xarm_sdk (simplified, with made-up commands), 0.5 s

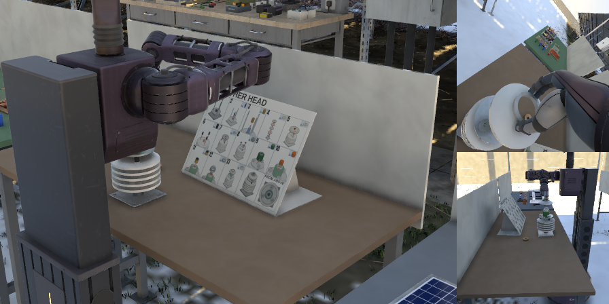R 265 217 282, 2 3 -100, 0 100 3, 49, tips 13 5 105, 20 67 105, 5 67 105, -8 35 47, -18 35 43. Base. Camera -744 -1152 791, 66 66 -36, 70 -71 -1
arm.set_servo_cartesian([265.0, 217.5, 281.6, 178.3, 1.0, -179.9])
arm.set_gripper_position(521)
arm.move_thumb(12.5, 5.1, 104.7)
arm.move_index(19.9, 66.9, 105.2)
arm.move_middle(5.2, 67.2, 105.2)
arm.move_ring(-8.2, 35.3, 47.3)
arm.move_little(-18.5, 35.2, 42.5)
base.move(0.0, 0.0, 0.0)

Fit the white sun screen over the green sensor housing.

arm.set_servo_cartesian([258.9, 225.4, 229.2, 178.0, 1.0, -179.6])
arm.set_gripper_position(364)
arm.move_thumb(12.7, 17.4, 103.8)
arm.move_index(19.2, 61.1, 104.5)
arm.move_middle(5.2, 61.0, 104.3)
arm.move_ring(-8.3, 34.5, 47.9)
arm.move_little(-18.2, 35.3, 42.4)
base.move(0.1, -0.1, 0.0)
